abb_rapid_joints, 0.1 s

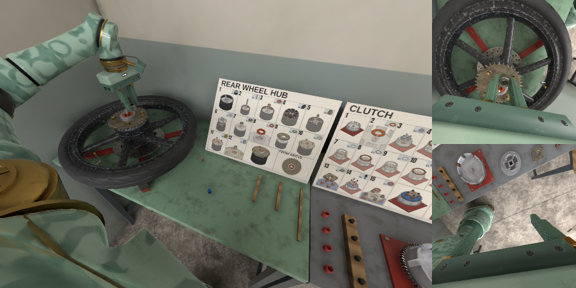R joints 30 137 -22 114 161 -93 29, 313 -477 341, 1 1 -100, 1 -100 -1, 110. L joints 83 89 -62 89 -135 127 -126, 394 580 224, 0 -1 -100, -99 -16 0, 22. Torso joints 292. Base. Head 35 45. Camera 151 47 530, 58 41 -71, 57 -82 0
T_ROB_R: MoveAbsJ [29.9,137.0,-22.2,113.7,160.6,-93.4,28.8], vmax, fine, tool0;
T_ROB_R: g_MoveTo 110.0;
T_ROB_L: MoveAbsJ [83.1,88.7,-62.3,88.8,-135.3,127.3,-126.2], vmax, fine, tool0;
T_ROB_L: g_MoveTo 22.3;
Set_torso [292.2];
Set_base [0.0,0.0,0.0];
Set_head [34.9,45.0];

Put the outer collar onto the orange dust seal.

T_ROB_L: MoveAbsJ [83.3,87.8,-61.7,80.7,-138.6,128.2,-134.4], vmax, fine, tool0;
T_ROB_L: g_MoveTo 12.4;
Set_head [34.8,45.0];
